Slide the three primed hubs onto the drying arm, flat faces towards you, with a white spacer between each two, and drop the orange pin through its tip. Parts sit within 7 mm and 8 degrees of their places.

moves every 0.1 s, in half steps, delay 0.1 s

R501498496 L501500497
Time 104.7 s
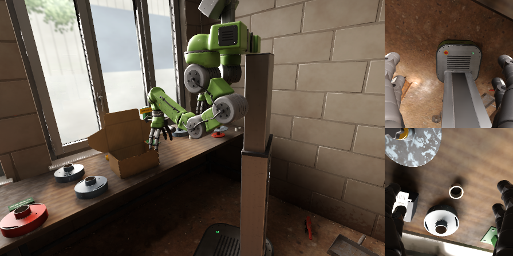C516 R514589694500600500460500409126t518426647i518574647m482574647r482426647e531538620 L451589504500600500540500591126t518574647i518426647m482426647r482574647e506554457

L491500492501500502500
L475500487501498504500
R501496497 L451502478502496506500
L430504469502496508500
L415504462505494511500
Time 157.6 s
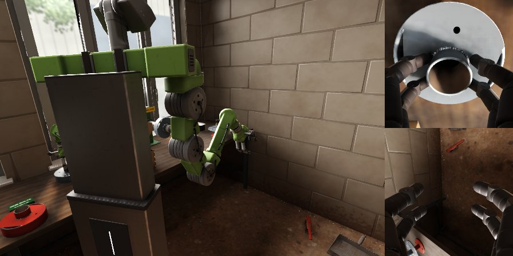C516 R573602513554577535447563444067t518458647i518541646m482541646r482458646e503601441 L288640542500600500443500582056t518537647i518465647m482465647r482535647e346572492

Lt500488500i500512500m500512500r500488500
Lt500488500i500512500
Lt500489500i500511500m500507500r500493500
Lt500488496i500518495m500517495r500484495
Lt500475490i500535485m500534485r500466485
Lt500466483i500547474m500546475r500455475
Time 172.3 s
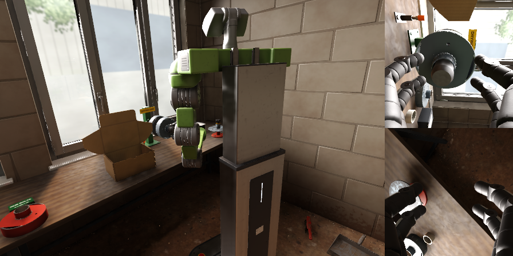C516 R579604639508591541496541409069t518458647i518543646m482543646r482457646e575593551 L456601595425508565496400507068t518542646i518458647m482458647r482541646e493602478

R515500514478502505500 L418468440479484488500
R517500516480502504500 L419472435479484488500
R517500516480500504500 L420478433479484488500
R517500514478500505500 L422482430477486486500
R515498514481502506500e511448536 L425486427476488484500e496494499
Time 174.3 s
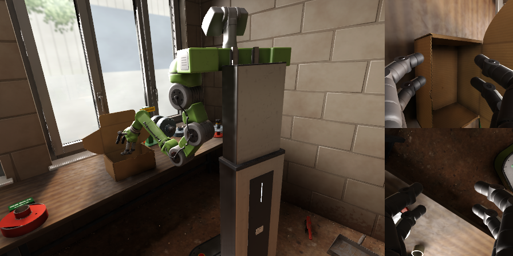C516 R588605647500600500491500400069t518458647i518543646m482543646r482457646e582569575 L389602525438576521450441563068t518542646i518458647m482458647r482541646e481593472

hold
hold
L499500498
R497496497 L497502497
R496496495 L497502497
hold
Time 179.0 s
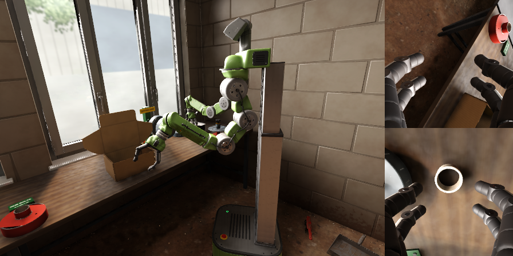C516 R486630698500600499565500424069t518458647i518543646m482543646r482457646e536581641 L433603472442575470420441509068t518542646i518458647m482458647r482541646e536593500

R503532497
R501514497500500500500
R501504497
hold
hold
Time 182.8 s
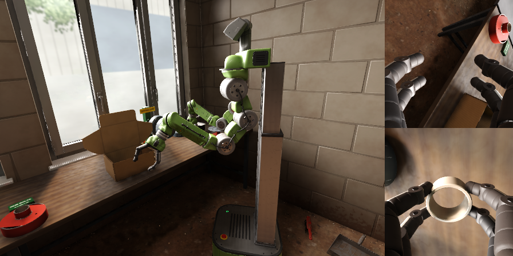C516 R488628671493596528562527426041t519472645i518529646m482530646r482471646e553599610 L433603472442575469419441508068t518542646i518458647m482458647r482541646e536593500

R497492404531498520500
R495488409529496520500
R493486416530496522500
R491484423530496522500
R489484426528494523500
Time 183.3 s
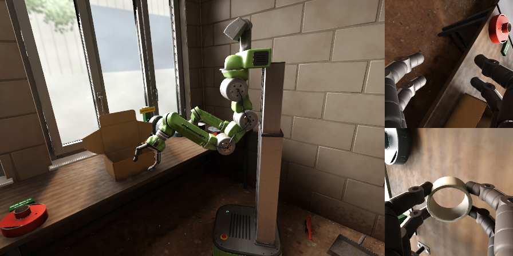C516 R487625646477580555556557440041t519472645i518529646m482530646r482471646e573603598 L433603472442575469419441508068t518542646i518458647m482458647r482541646e536593500

R488482426527494525500
R486482429525492526500
R485480431525492526500
R484478434525490528500i501456478m501454477r501544478
R482476436523490528500i501456478m501454477r501544478
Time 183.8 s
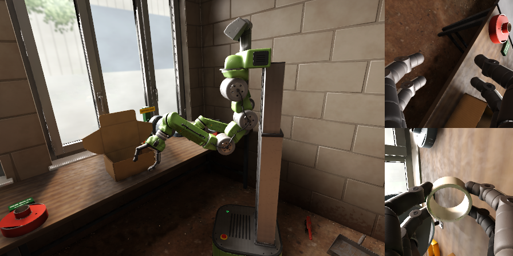C516 R482619624456553572541583464041t519472645i518529646m482530646r482471646e581604600 L433603472442575470419441509068t518542646i518458647m482458647r482541646e536593500

R482474441522488529500i501456479m501454477r501544479
R480474443520486529500i501456479m501454477r501544479
R479472446520486529500i502456479m501454477r502544479
R478472450519486528500i502456479m502454477r502544479
R478474455519488528500i502456479m502454477r502544479
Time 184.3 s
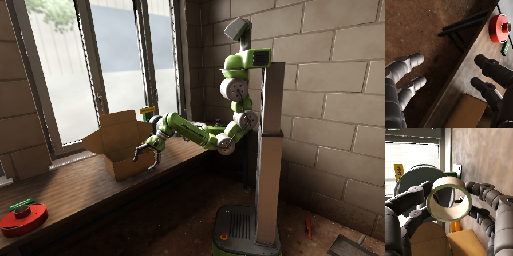C516 R476612610439526575522596484041t519472645i518529646m482530646r482471646e580605602 L433603472442575470419441509068t518542646i518458647m482458647r482541646e536593500

R481476458516490524500i502456479m502454477r502544479
R486482469512490519500i502456479m502454477r502544479
R492486480508492512500i502456479m502454477r502544479
R499494490504496507500i502456479m502454477r502544479
Ri502456479m502454477r502544479
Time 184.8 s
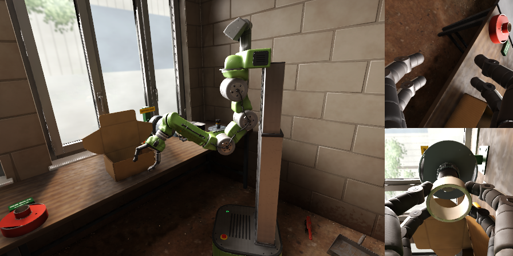C516 R470605598429501570501600500041t519472645i518529646m482530646r482471646e577605601 L433603471442575470419441508068t518542646i518458647m482458647r482541646e536593500

Ri502456479m502454477r502544479
R501498502i502456479m502454477r502544479
R499498504i502456479m502454477r502544479
R488500516499502498500i502456479m502454477r502544479
R477502528497502497500t498529488i502456479m502454477r502544479
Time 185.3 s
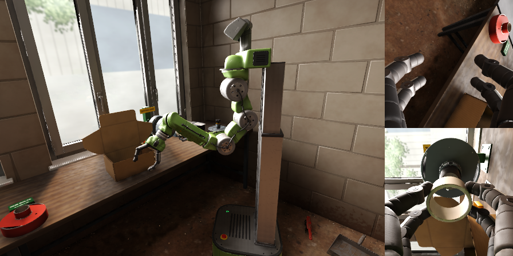C516 R470605598428499570500600501041t519472645i518529646m482530646r482471646e576605601 L433603471442575470419441508068t518542646i518458647m482458647r482541646e536593500

R470502532i502456479m502454477r502544479
R471500534497502499500i502456478m502454476r502544478
R474500531i502456479m502454477r502544479
R477498526i502456479m502454477r502544479
R478498524i502456479m502454477r502544479
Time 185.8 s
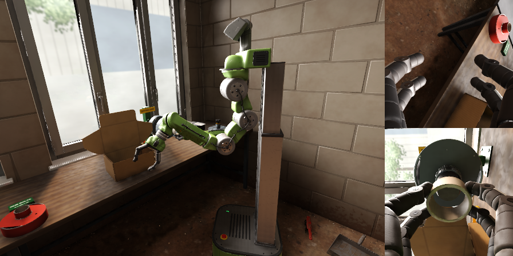C516 R462606606430502571501600499041t519472646i518529646m482530646r482471646e574605599 L433603471442575470419441509068t518542646i518458647m482458647r482541646e536593500

R478500524i502456479m502454477r502544479
R477500526i502456479m502454477r502544479
R475500529i502456479m502454477r502544479
R470500532i502456479m502454477r502544479
R469500535i502456479m502454477r502544479
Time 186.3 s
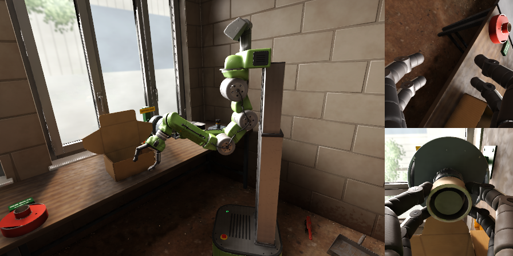C516 R455606613430502571501600499041t519472646i518529646m482530646r482471646e571605597 L433603471442575470419441508068t518542646i518458647m482458647r482541646e536593500

R472500532i503456479m502454477r503544479
R472498532t500530487i500456478m500455478
R481498520
R493498511
hold
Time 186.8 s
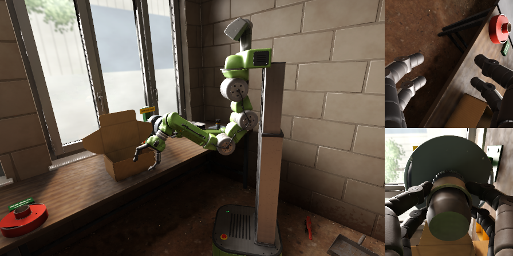C516 R449606620429502571501600499041t519473645i518529646m482530646r482471645e567605596 L433603471442575470420441508068t518542646i518458647m482458647r482541646e536593500

hold
Rt499523492i500465486m500464486r500535486
Rt499508498i500487497m500487497r500513497
Rt500499500i500500501m500500501r500500501
Rt500499500i500501500m500501500r500499500
Rt500499500i500501500m500501500r500499500
Rt500498500i500501500m500501500r500499500
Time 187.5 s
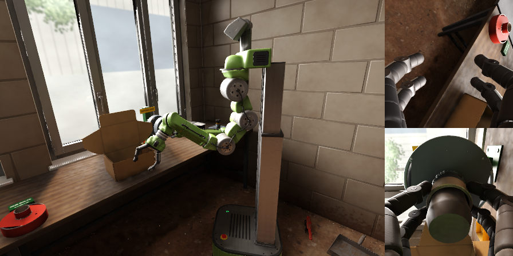C516 R448606620429502571501600499045t520471646i518532646m482532646r482469646e567605596 L433603471442575470419441508068t518542646i518458647m482458647r482541646e536593500

Rt500494500i500505500m500504500r500495500
Rt499492501i500507500m500506500r500493501
Ri500505500
Rm500502500r500497500
R505500496t499498500i500502500m500502500r500498500
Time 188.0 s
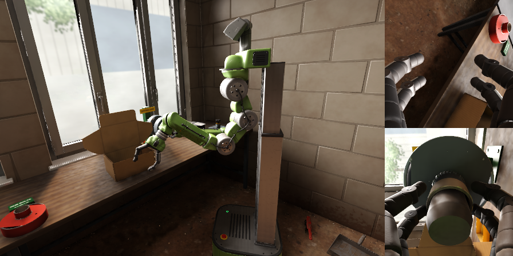C516 R448606621430502571501600499059t519462646i518537646m482538646r482462647e567605596 L433603472442575470419441509068t518542646i518458647m482458647r482541646e536593500

R517500486t499496500i500504500m500504500r500497500
R532500473r500497500
R547498456m500502500
R559498446
R566494448499502498500
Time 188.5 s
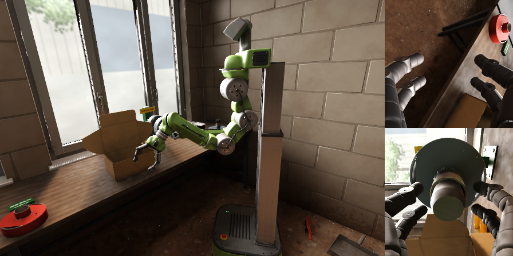C516 R454606615430502571502600498067t518459646i518541646m482541646r482459647e571605597 L433603472442575470419441508068t518542646i518458647m482458647r482541646e536593500

R568490462498504494500
R555480514491508486500
R540468567487512477500
R529462594485516473500
R528462598485516473500
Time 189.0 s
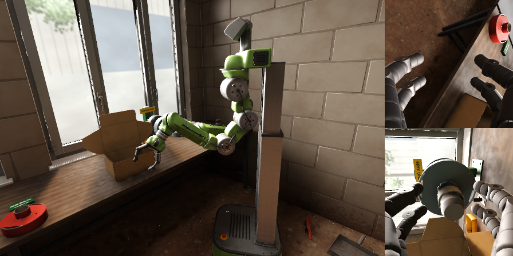C516 R469602614434513574512599492067t518459646i518541646m482541646r482459647e579604601 L433603471442575470419441508068t518542646i518458647m482458647r482541646e536593500

R528462598485516473500
R530464597486518475500
R533468599486518475500
R537474599484516476500
R541478598484514476500e459496496
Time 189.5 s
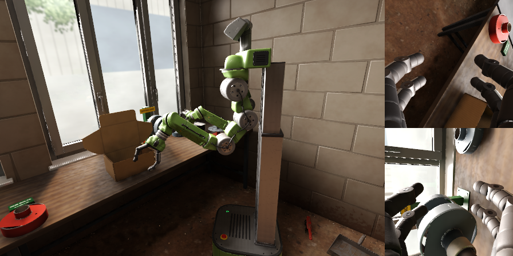C516 R478593643453541579535590474067t518458646i518541646m482541646r482459647e577602598 L433603471442575470419441508068t518542646i518458647m482458647r482541646e536593500

R543482598482514476500e453494504
R545486599482514476500e447492512
R549490598481512479500
R551494597481512479500
R553496597481512479500
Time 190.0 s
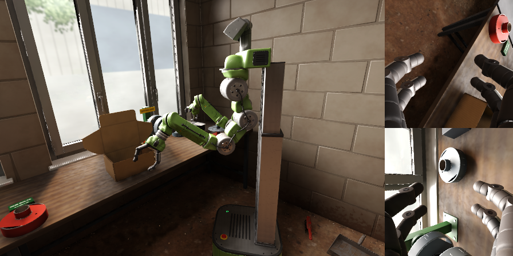C516 R490590668472562574548575455067t518458646i518541646m482541646r482459647e565600600 L433603472442575470419441509068t518542646i518458647m482458647r482541646e536593500

R556498593480510481500
R558502593480510481500
R558504593480510481500
R560506590480510481500
R561508588480510483500
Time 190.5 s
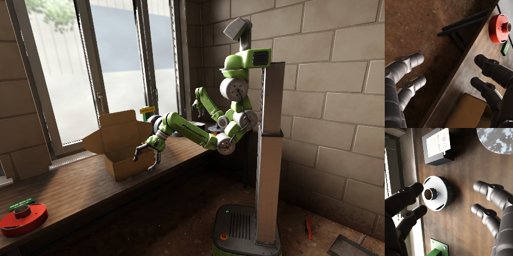C516 R505592693491578561555555438067t518458646i518541646m482541646r482459647e555594613 L433603472442575470420441509068t518542646i518458647m482458647r482541646e536593500

R562512585481508485500
R564514585481508485500
R567518582481508485500
R569520579481508487500
R570524577484506488500
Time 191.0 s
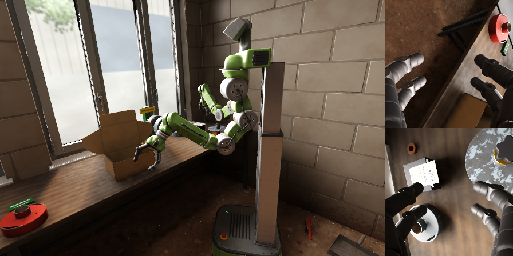C516 R523596716506589545557534425067t518458646i518541646m482541646r482459647e551585631 L433603472442575470420441509068t518542646i518458647m482458647r482541646e536593500

R571528572484506490500
R572530570484506490500
R573532567485504492500
R575536565486504494500
R577538564486504494500
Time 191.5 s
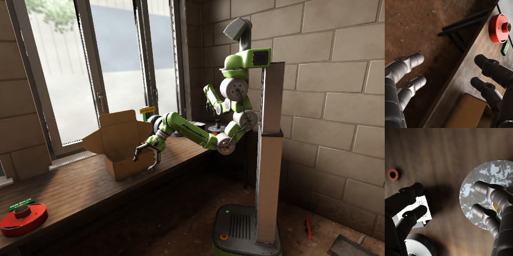C516 R542605735516594529555516418067t518458646i518541646m482541646r482459647e554577648 L433603472442575470420441509068t518542646i518458647m482458647r482541646e536593500

R576538562486504494500
R568536558486504494500
R560532551488504495500
R545522538492502496500
R531514524497500497500
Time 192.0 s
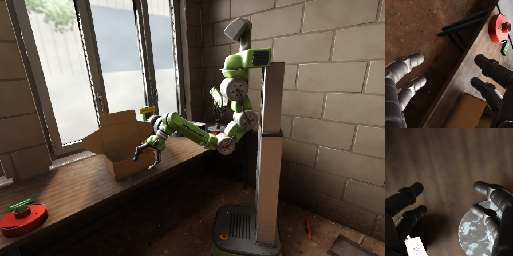C516 R561615750521597514552501415067t518458646i518541646m482541646r482459647e560566665 L433603472442575470420441509068t518542646i518458647m482458647r482541646e536593500

R514506510
hold
hold
hold
hold
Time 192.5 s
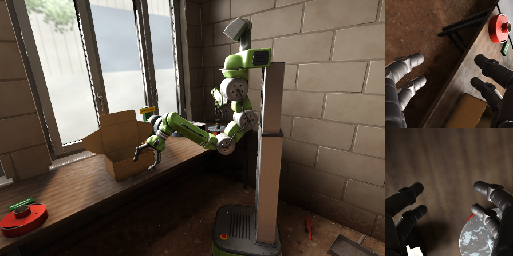C516 R564616752523596513552500415067t518458646i518541646m482541646r482459647e561563668 L433603472442575470419441509068t518542646i518458647m482458647r482541646e536593500

R501498497
B500500503
B502499513
B504497528
B506496543
B507495555
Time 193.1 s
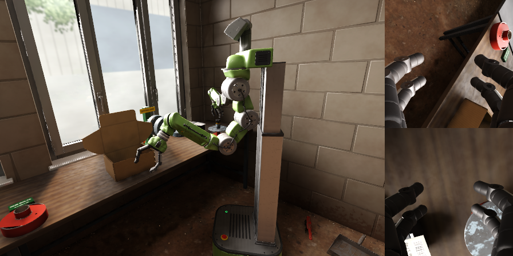C516 R551616752522597515557500418067t518458646i518541646m482541646r482459647e556563668 L437603465444575466419441504068t518542646i518458647m482458647r482541646e537593499

B508494564
B509493570
B509493572
B509494573
B509494569
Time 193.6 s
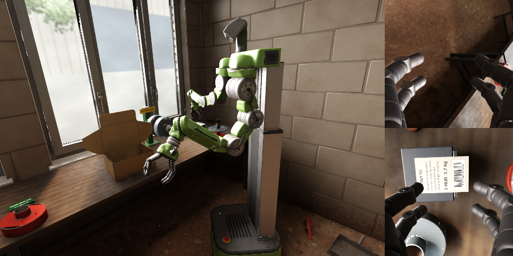C516 R497616743517596520576500434067t518458646i518541646m482541646r482459647e524563663 L457603436454575453421441484068t518542646i518458647m482458647r482541646e546593494

B508494563
B507495552
B505496540
B504498526
B502499513
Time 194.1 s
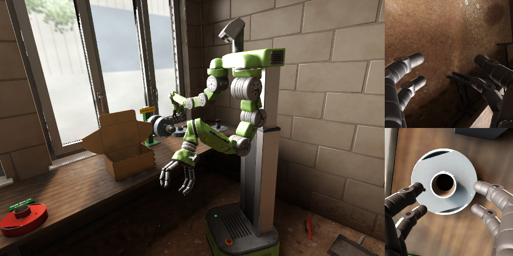C516 R456616726513596523587500451067t518458646i518541646m482541646r482459647e496563651 L478603417464575445425441469068t518542646i518458647m482458647r482541646e554593492

hold
hold
hold
hold
hold
